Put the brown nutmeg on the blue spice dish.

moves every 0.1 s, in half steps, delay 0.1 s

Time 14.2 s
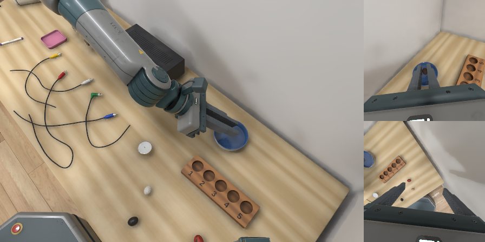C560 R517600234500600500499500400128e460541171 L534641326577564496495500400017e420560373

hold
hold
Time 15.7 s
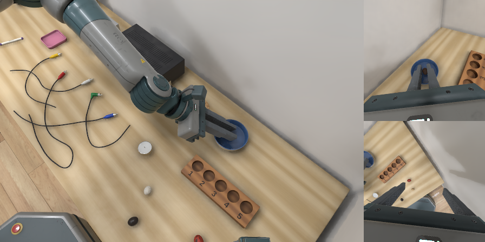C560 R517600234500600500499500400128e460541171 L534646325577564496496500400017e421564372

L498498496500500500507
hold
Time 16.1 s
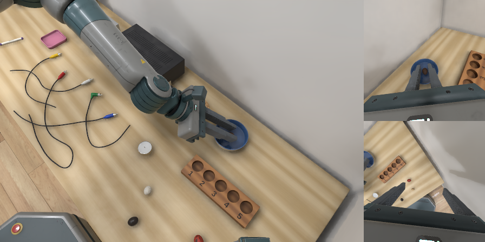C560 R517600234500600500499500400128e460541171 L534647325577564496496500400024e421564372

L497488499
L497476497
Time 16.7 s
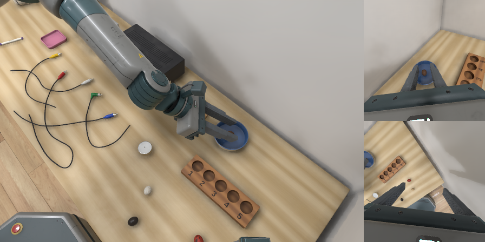C560 R517600234500600500499500400128e460541171 L533639325577564497496500400045e418559374

L456404499500500500508
L451408501
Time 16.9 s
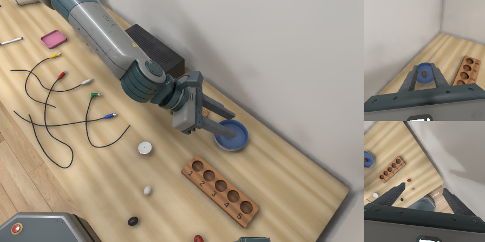C560 R517600234500600500499500400128e460541171 L530632325577564496496500400053e415555377

L452418500501500502507
L459434500
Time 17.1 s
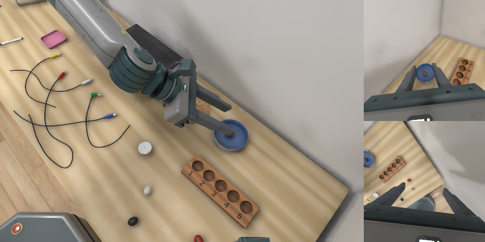C560 R517600234500600500499500400128e460541171 L526624325577564497496500400060e411552379

L468450500
L478468498
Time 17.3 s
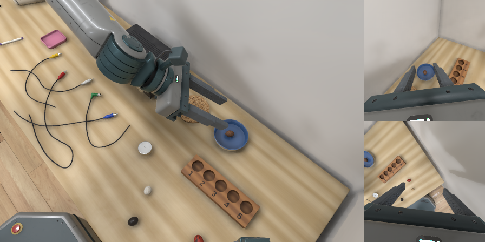C560 R517600234500600500499500400128e460541171 L522619326576564497496500400060e409550381

hold
hold
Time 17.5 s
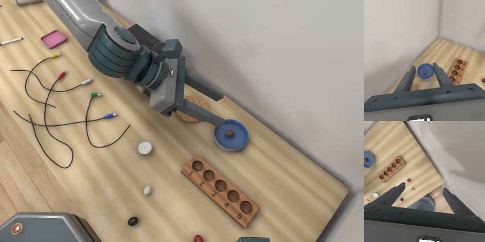C560 R517600234500600500499500400128e460541171 L521617326576565497496500400060e408549381

hold
hold
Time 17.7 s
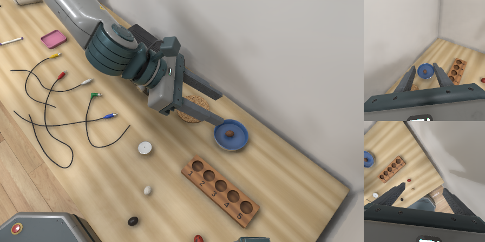C560 R517600234500600500499500400128e460541171 L520616326576565497496500400060e407549381

hold
hold
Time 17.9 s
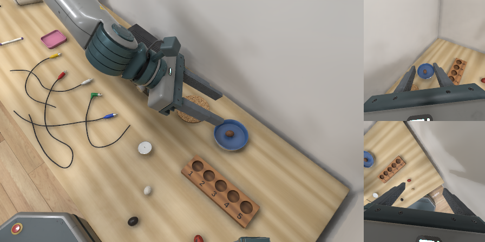C560 R517600234500600500499500400128e460541171 L521616326576565497496500400060e407549381

hold
hold
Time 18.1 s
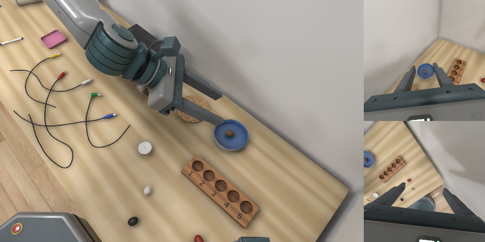C560 R517600234500600500499500400128e460541171 L520616326576565497496500400060e407549381

hold
hold
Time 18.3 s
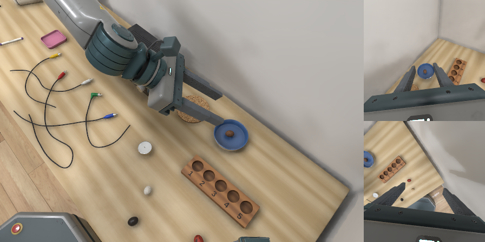C560 R517600234500600500499500400128e460541171 L520616326576565497496500400060e407549381

done
